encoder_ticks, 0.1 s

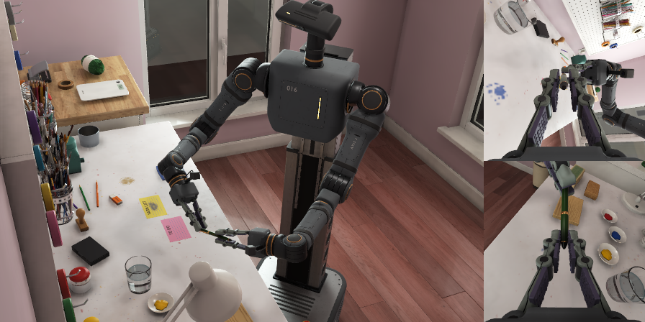R joints -3 34 107 83 -57 108, 531 -180 166, 53 73 -43, 85 -46 26, 10. L joints 31 -9 61 73 -86 -19, 576 -84 188, 1 -99 -17, -37 -16 91, 13. Torso joints 754. Camera 1808 466 1346, -78 -31 -55, -39 92 3
2019,2430,3262,2996,1398,3277,10,2405,1947,2744,2874,1075,1837,13,754

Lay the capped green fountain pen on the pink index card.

2005,2457,3262,3027,1416,3264,0,2413,1960,2739,2891,1068,1840,49,754
